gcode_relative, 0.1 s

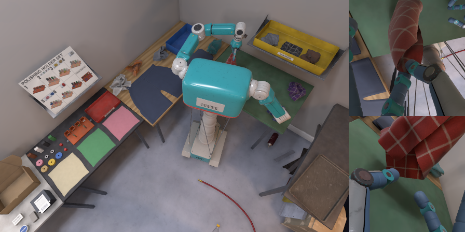R 358 -180 946, 40 91 -14, 92 -40 0, 30, tips 0 -22 123, 96 0 108, 0 22 123, -96 0 108. L 403 -47 1192, 0 1 -100, 19 -98 -1, 0, tips 0 7 125, 75 0 122, 0 -1 126, -83 0 119. Base. Camera -792 -85 2350, 40 22 -89, 35 -93 -8

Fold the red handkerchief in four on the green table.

T1 G91 G1 X1.4 Y0.2 Z-0.5 A0.0 B0.0 C0.0 S30.3
T2 G91 G1 X0.0 Y0.0 Z0.0 A0.0 B0.0 C2.7 S0.0
